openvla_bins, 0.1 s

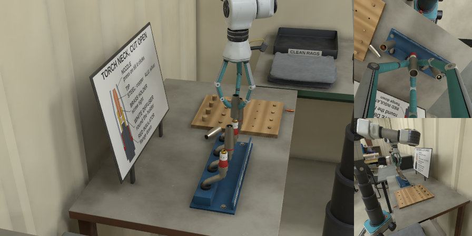R 175 -43 1406, 3 88 47, -28 46 -84, 22, tips 0 -16 199, 15 9 199, -15 9 199. Base. Camera 869, -2 -88 -48

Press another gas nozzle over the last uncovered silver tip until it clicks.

128 128 128 128 128 128 10 128 128 128 128 128 128 128 128 128 128 128 128
